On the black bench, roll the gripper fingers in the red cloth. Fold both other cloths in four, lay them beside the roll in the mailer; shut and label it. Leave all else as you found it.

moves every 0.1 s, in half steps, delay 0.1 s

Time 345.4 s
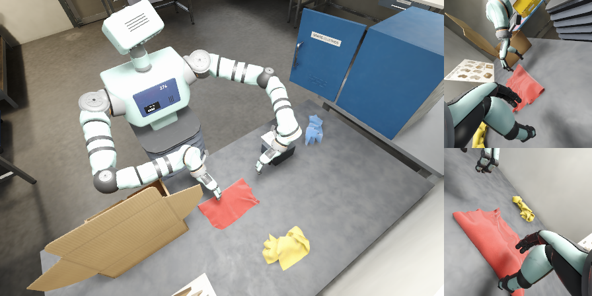C552 R477714356500600500564499424064t513501605i518578606m503578606e395657344 L532704379500600500581500558050t512492605i518430606m504429605e539650462

R533504500500512500500t500496500i500503500m500503500 L507498520500506500500t501502500i500498500m500498500
R530504500500512500500t500492499i500507499m500508500 L507498520500506500500
R527504499499510498500t500496499i500503499m500504499 L505500519500506500500i500499500m500498500
R518502501499506498500t500494498i500506498m500507499 L501500514t500501500m500499500
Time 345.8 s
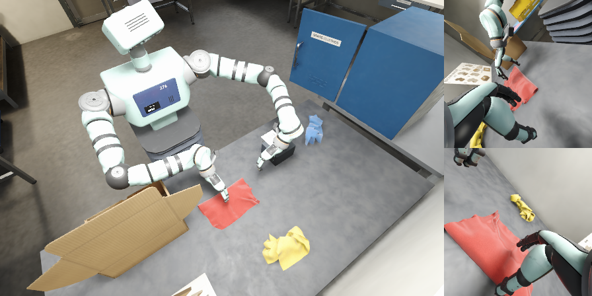C552 R484716356500600500557500418078t512494604i518585606m503584606e402659348 L534705383500600500584500555054t513494605i518427606m503427605e539651464

R510500500500504500500m500504500 L499498508500502500500
R503498500t500497499 L498496504
hold
hold
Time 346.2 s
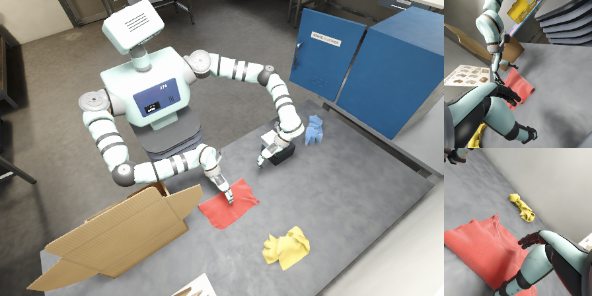C552 R487716356500600500555500416081t512489603i518589604m503590605e404659349 L534705385500600500585500553055t513495605i518427606m503427605e540651465

hold
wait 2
R494498499 L496496501
hold
hold
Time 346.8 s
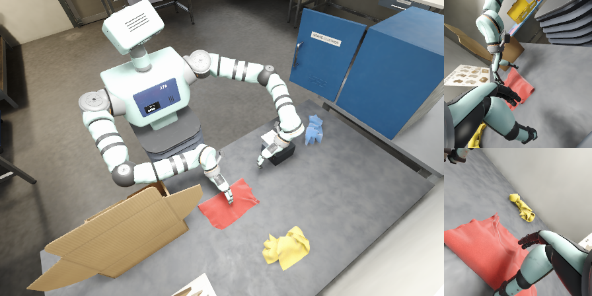C552 R486716355500600500555500417081t512489603i518589604m503590605e404659349 L534705385500600500585500553055t513495605i518427606m503427605e540651465

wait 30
R498498501
R498502501
R497508500
R497512500
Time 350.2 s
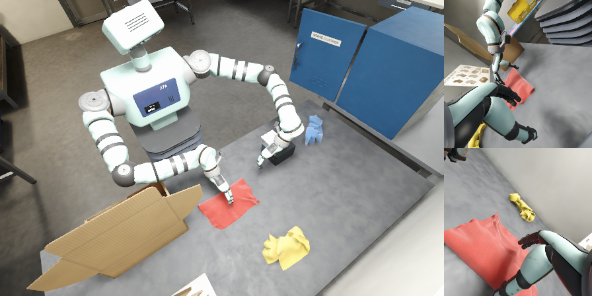C552 R487718355500600500555500416081t512489603i518589604m503590605e404660350 L534705385500600500585500553055t513495605i518427606m503427605e540651465

R498514501
R498514501
R497514500
R497514500
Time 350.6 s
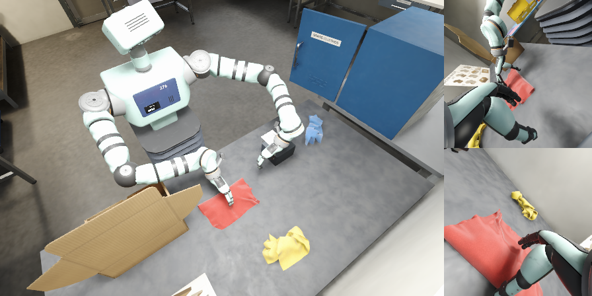C552 R487721355500600500555500417081t512489603i518589604m503590605e404662350 L534705385500600500585500553055t513495605i518427606m503427605e540651465

R497514500
R497514500
R497514502
R497512502e504502502
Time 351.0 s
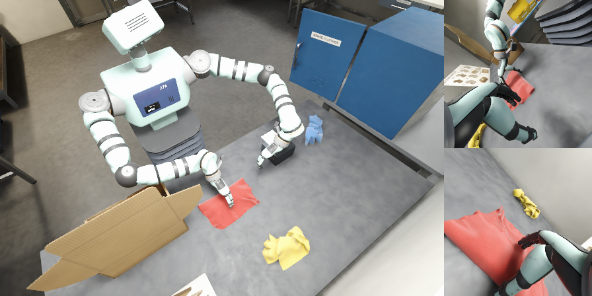C552 R487725355500600500555500417081t512489603i518589604m503590605e404664351 L534705385500600500585500553055t513495605i518427606m503427605e540651465

R497508500
R497504500 L497496500
hold
hold
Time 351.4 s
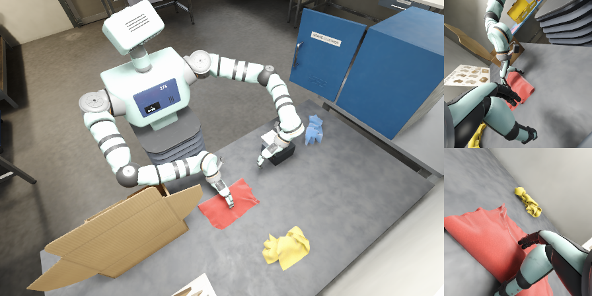C552 R487727355500600500555500416081t512489603i518589604m503590605e405664352 L534705385500600500585500553055t513495605i518427606m503427605e540651465

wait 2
Rt500504502i500497502m500496500
hold
Rt500507501i500493501m500496500
Rt500504501i500495501m500496500
Rt500504500i500498500m500496500
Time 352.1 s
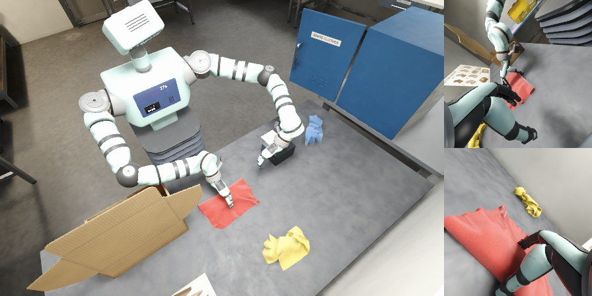C552 R487727355500600500555500417077t512495605i518583606m503586605e405664352 L534705385500600500585500553055t513495605i518427606m503427605e540651465

Ri500501499
Ri500502499
Ri500502499
Ri500502499
Rt500503501i500505499
Rt500509501i500502500m500497500
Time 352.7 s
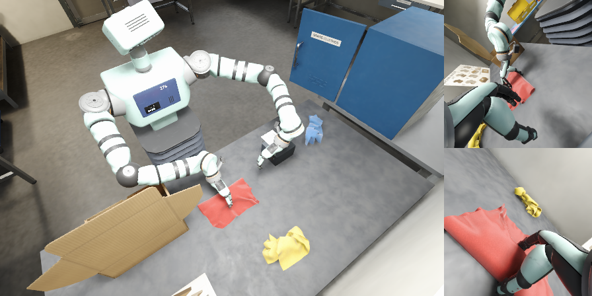C552 R487727355500600500555500416071t512498605i517581607m503582605e405664352 L534705385500600500585500553055t513495605i518427606m503427605e540651465

Rt501515501i500497501m500495500
Rt501519500i500491502m500493500
Rt501518499i500490502m500493500
Rt501518499i500490502
hold
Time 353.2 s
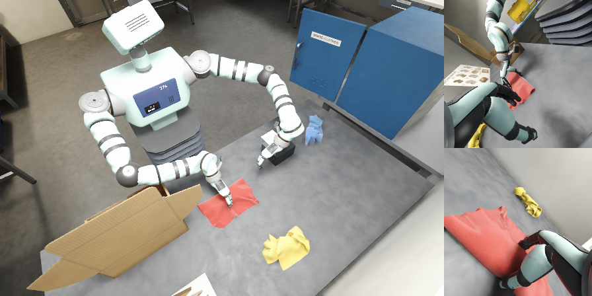C552 R487727355500600500555500417063t513505605i518581607m503580605e405664352 L534705385500600500585500553055t513495605i518427606m503427605e540651465

Ri500490501
Rm500493500
hold
Rt501518499i500490501m500492500
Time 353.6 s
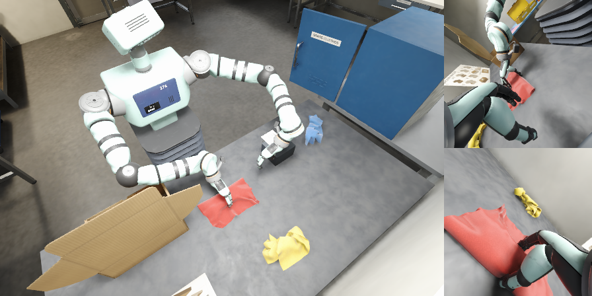C552 R487727355500600500555500417062t513505605i518580607m503580605e405664352 L534705385500600500585500553055t513495605i518427606m503427605e540651465

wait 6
R498496501
R498492501
R497488500
R497484500
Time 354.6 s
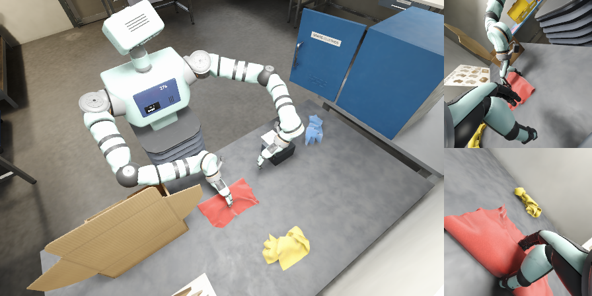C552 R487727355500600500555500417062t513505605i518580607m503580605e405664351 L534705385500600500585500553055t513495605i518427606m503427605e540651465

R497480502
R497480502t500518498
R497484500t501517497i499489500m500494499
R499486498t501515496i500488498m500490499
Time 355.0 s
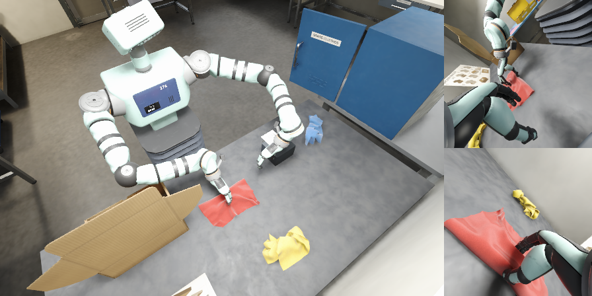C552 R487723355500600500555500417041t513519605i518572608m503573605e404662351 L534705385500600500585500553055t513495605i518427606m503427605e540651465

R497488500t501511497i500489497m500490499
R496490501t500512497i500488497m500488499
Rt498484503i500503500m500500501
hold
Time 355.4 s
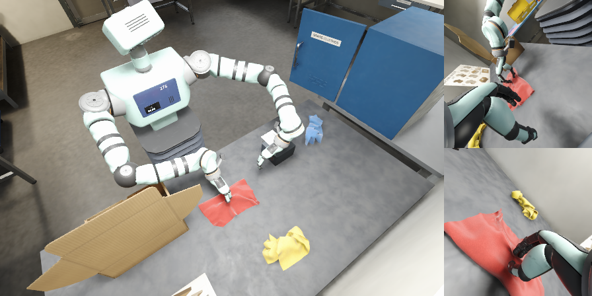C552 R487721355500600500555500416016t514531602i517558605m503561604e404661350 L534705385500600500585500553055t513495605i518427606m503427605e540651465

hold
Ri500503500
hold
Rt500501500i500499500m500498500 Lt500501500i500499500
